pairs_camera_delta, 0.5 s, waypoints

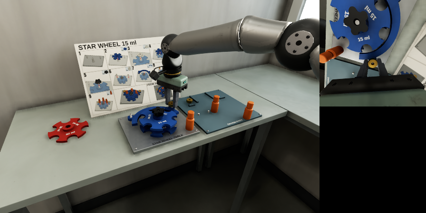R 47 -14 740, 2 85 53, -75 -34 57, 26. Base. Camera 422, 0 -86 -51

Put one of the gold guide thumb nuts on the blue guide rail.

position x=+0 y=+1 z=+1 rotation rx=+0.0 ry=+45.8 rz=+27.4 grip=-26 | base forward=+0 left=+0 turn_left=+0.0
